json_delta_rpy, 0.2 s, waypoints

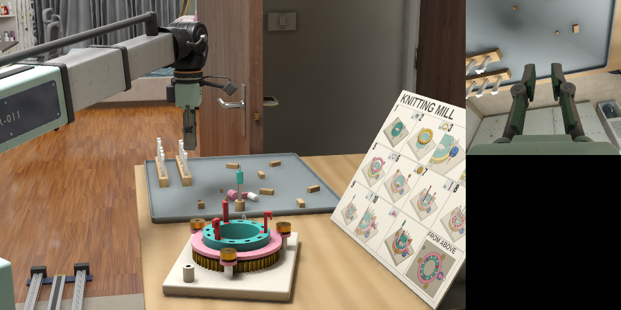R 782 191 138, 0 -1 -100, -77 -64 1, 21. Base. Camera -260 -863 479, 72 64 -24, 66 -75 -1

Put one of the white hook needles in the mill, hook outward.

{"arm": {"position": {"x": 44.3, "y": 53.4, "z": -2.9}, "rotation": {"roll": 0.0, "pitch": 0.0, "yaw": 6.6}}, "base": {"forward": 0.0, "left": 0.1, "turn_left": 0.0}}
